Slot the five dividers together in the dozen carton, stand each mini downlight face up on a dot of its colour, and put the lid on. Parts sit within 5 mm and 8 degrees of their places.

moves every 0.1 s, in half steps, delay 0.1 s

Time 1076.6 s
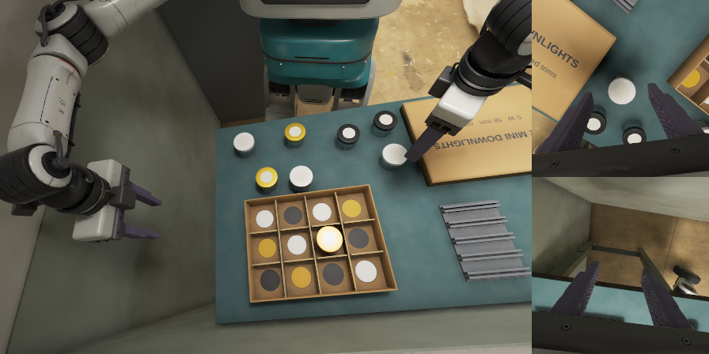C566 R416625279500600500491500600063e398566352 L562619314499600500436499423080e634548337

L518446484
L512464490
L506482496
L502494498
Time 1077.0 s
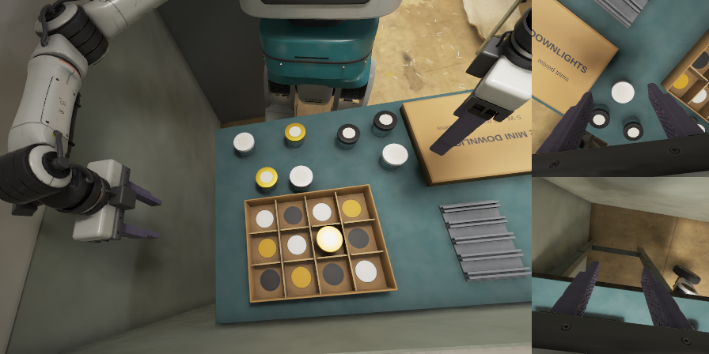C566 R416625279500600500491500600063e398566352 L566606311500600500436500423080e635547340

hold
hold
L494516506
L486534512
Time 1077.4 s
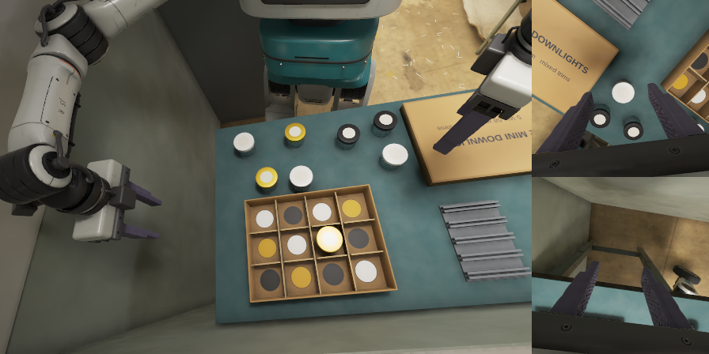C566 R416625279500600500491500600063e398566352 L566606310500600500436500423080e635546340

L478554518e492500488
L470570523e486498480
L466584527
L466592529
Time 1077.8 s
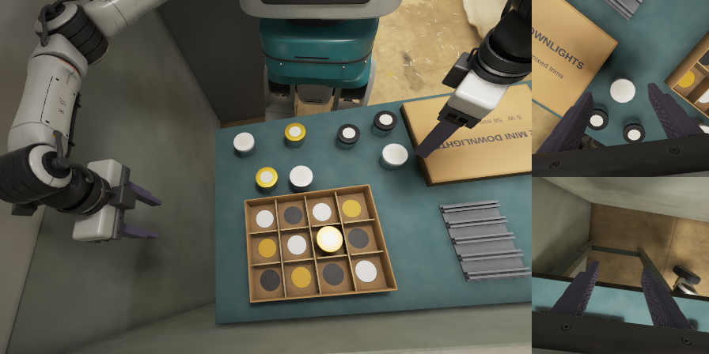C566 R416625279500600500491500600063e398566352 L562617314500600500436500423080e633546337

L472586524
L478574518
L486556510e484508478
L494538504
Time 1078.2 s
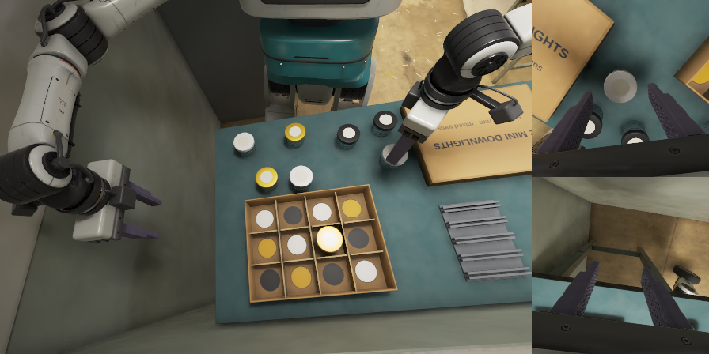C566 R416625279500600500491500600063e398566352 L556635319501600500436500423080e628550329

L498518500
L500506500
hold
hold
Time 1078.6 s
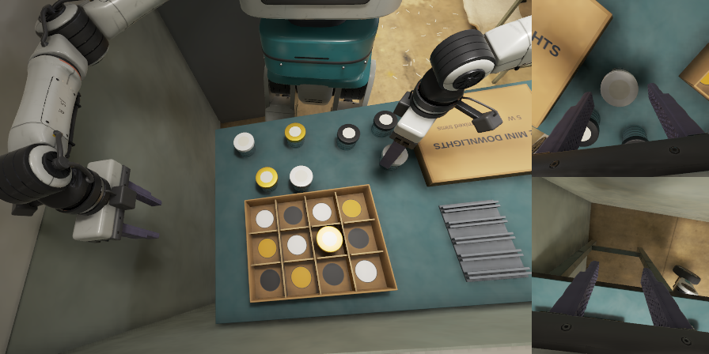C566 R416625279500600500491500600063e398566352 L555641320500600500436500423080e626551327

L504484496
L510466492
L518446486
L524430480
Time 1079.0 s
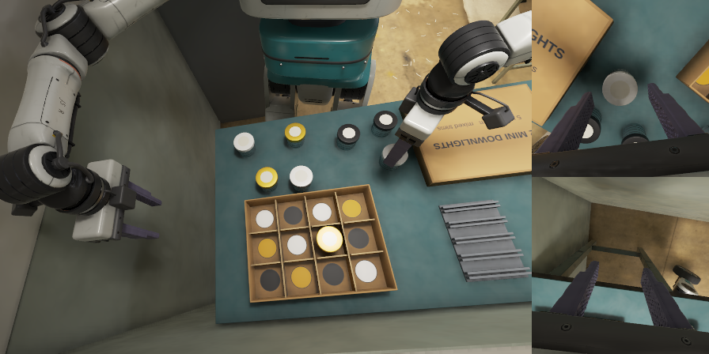C566 R416625279500600500491500600063e398566351 L556636318500600500436500423080e628550329

L528414476
L532406473
L530412475e512482528
L526426480
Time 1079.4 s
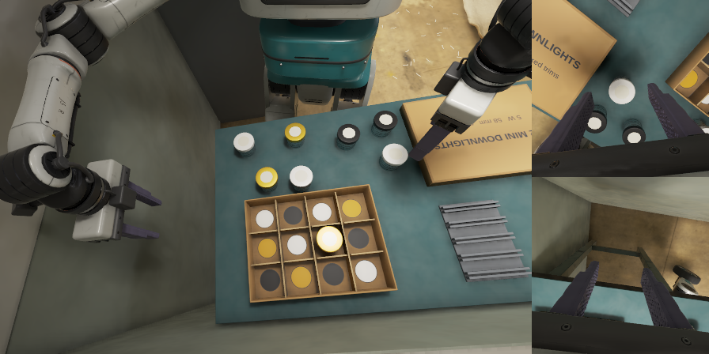C566 R416625279500600500491500600063e398566351 L563617313499600500436499423080e634549337

L520446484
L512464490
L506482494
L502494498
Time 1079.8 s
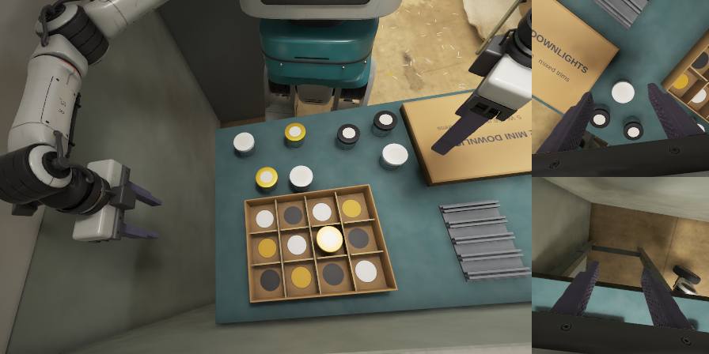C566 R416625279500600500491500600063e398566352 L566606310500600500436500423080e635546340

L500500500
hold
L498504500
L494516506
L488532512
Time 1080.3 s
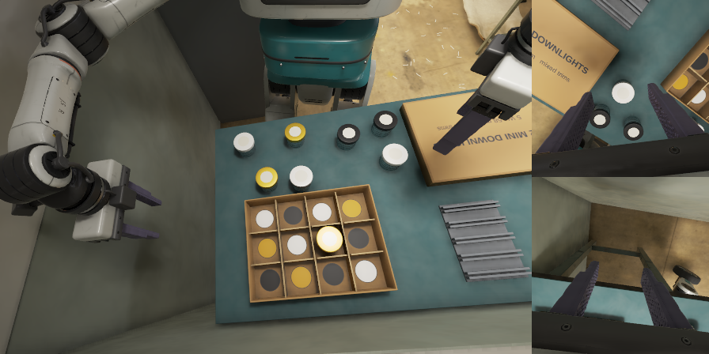C566 R416625279500600500491500600063e398566351 L566606310500600500436500423080e635546340

L478552518
L470570525
L466584529e477502470
L464592529500500500500e473502462
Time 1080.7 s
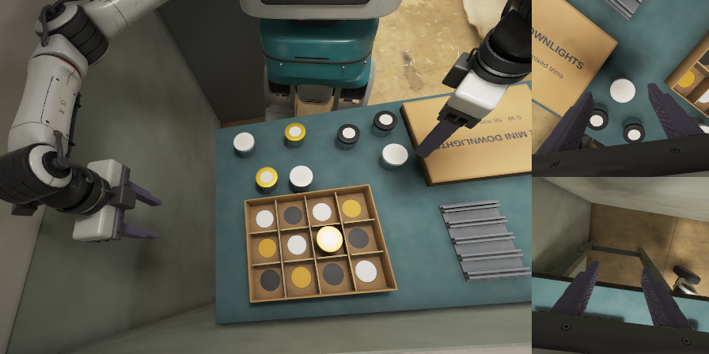C566 R416625279500600500491500600063e398566351 L562617314500600500436500423080e633547337

L470586525e473508462
L480574518e477514468
L488556510
L494538506
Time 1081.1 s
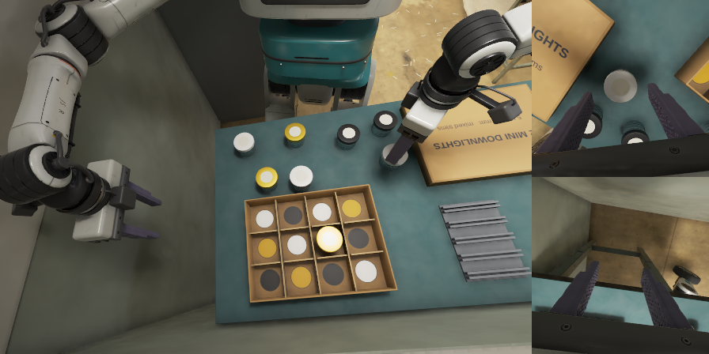C566 R416625279500600500491500600063e398566351 L556635319501600500436501423080e627548329

L498520502
hold
hold
hold
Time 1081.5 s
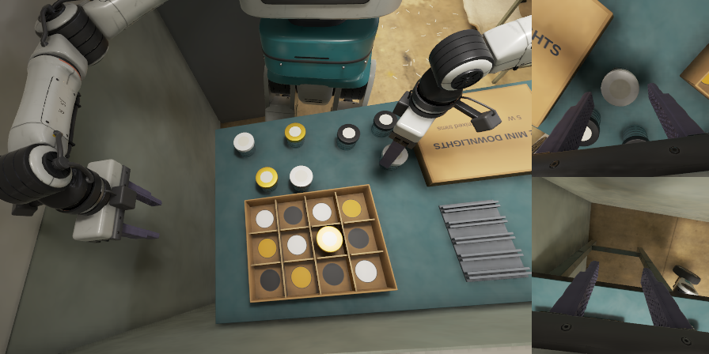C566 R416625279500600500491500600063e398566352 L555641320500600500436500423080e626550327

hold
L506484496
L512468490
L518448484
L524430480
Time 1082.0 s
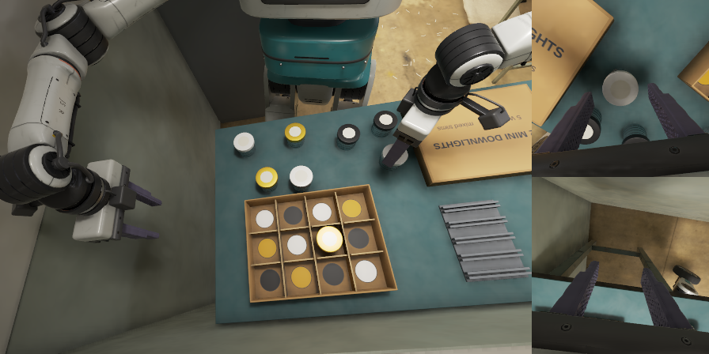C566 R416625279500600500491500600063e398566352 L556637319500600500436500423080e628550329

L528414476
L532406473e521484536
L530412477e515482530
L524424480
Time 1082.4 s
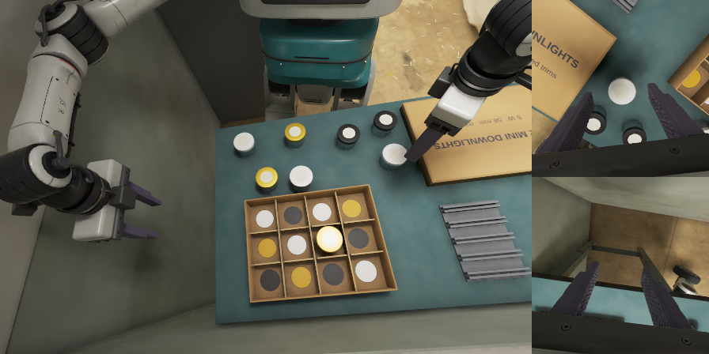C566 R416625279500600500491500600063e398566352 L562619314500600500436500423080e633548337

L518444484
L514464490
L506482496
L502496498
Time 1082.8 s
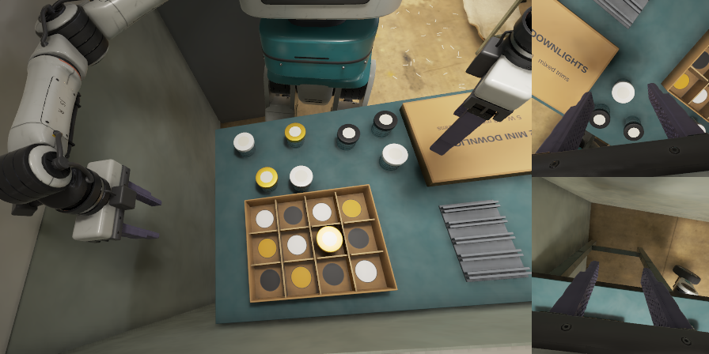C566 R416625279500600500491500600063e398566352 L566606311500600500436500423080e635546340

hold
hold
L494514504
L486532512
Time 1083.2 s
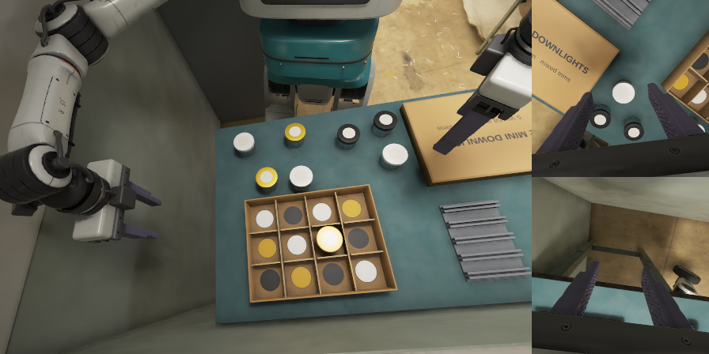C566 R416625279500600500491500600063e398566352 L566606310500600500436500423080e635546340

L478554518
L470570525e488502480
L466584529e482502472
L464592529e475510462
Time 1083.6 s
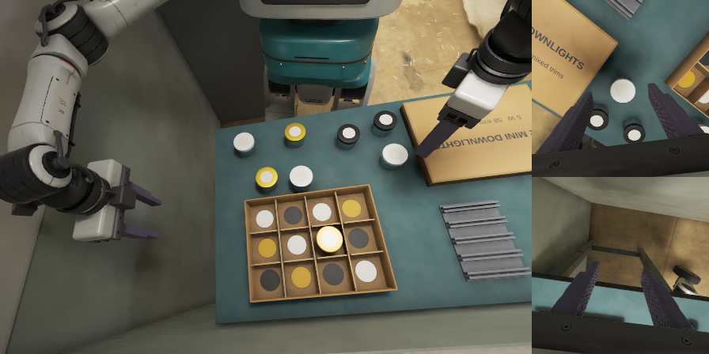C566 R416625279500600500491500600063e398566352 L562617314501600500436501423080e633546337

L470586525e475514462
L480574518e479514470
L488556510
L494538504
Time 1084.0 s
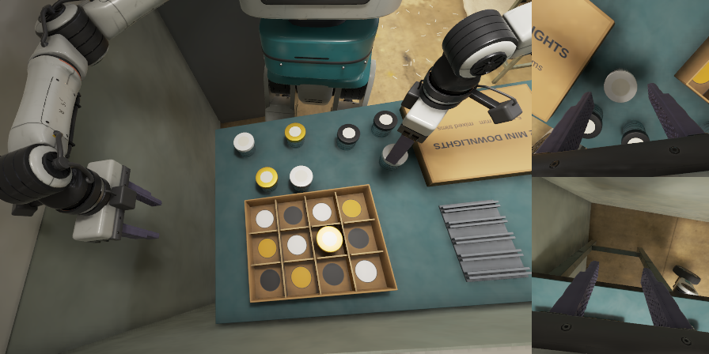C566 R416625279500600500491500600063e398566351 L556635319501600500436501423080e627548329

L498520500
hold
hold
hold
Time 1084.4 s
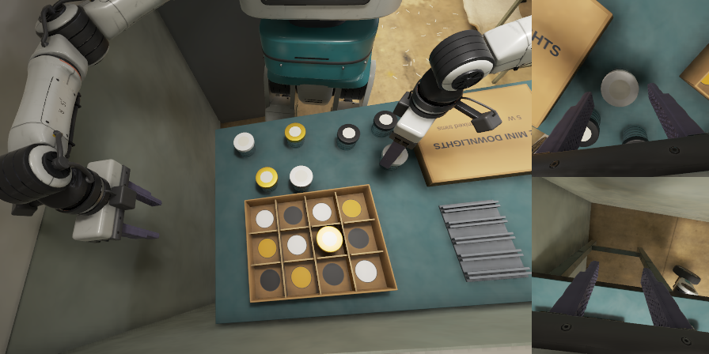C566 R416625279500600500491500600063e398566351 L555641320500600500436500423080e626550327

L506484496
L512466492
L518446486
L524430480
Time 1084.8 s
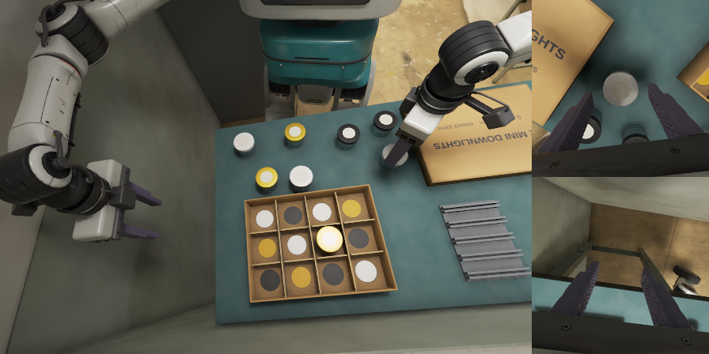C566 R416625279500600500491500600063e398566351 L557636319500600500436500423080e628550329

L528414476
L532406473
L530412475500500500500
L524426480
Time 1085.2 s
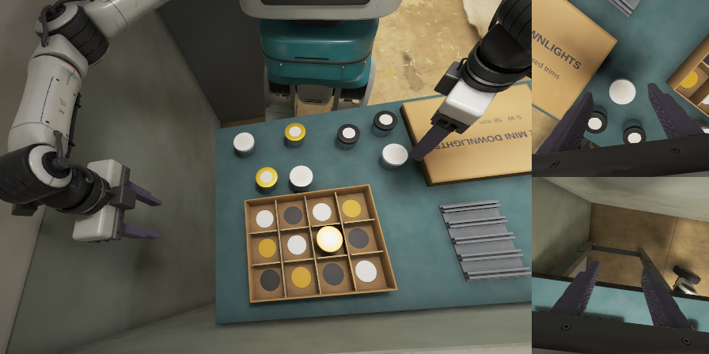C566 R416625279500600500491500600063e398566351 L563617313500600500436500423080e634548337

L518446484
L512464490
L506482496
L502494498
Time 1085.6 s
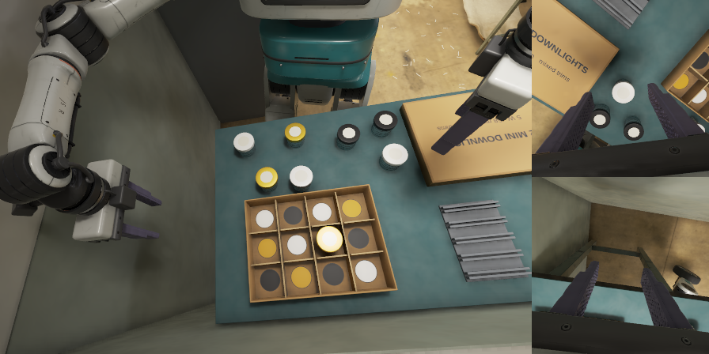C566 R416625279500600500491500600063e398566351 L566606310500600500436500423080e635547340

hold
hold
L494516504
L486532510e496496494
L478552518
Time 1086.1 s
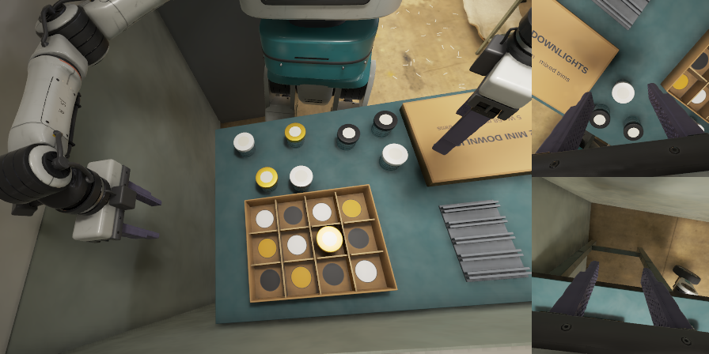C566 R416625279500600500491500600063e398566351 L566607311500600500436500423080e635547340

L470570525
L466586529
L464592529
L470586525e473508464
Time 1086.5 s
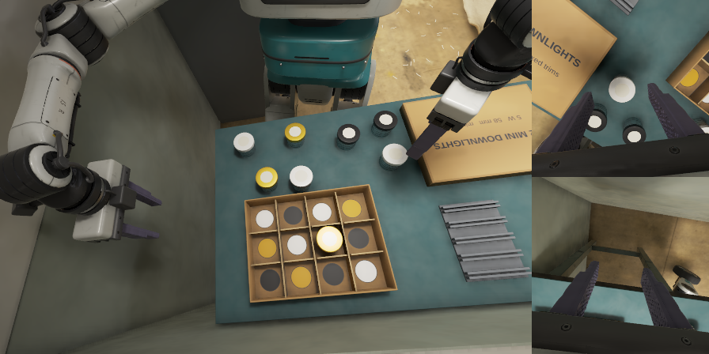C566 R416625279500600500491500600063e398566352 L560622315500600500436500423080e632548335

L478574518e477508470
L488556510
L496538504
L498518500
